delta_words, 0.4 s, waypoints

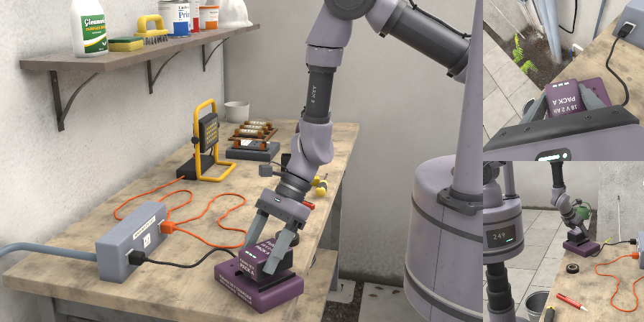R 24 535 918, -46 82 -35, -60 0 80, 70. Camera 624, -1 33 95, 100 2 0

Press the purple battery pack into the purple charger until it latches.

R left 1 down 9 tipaway 0 close 10
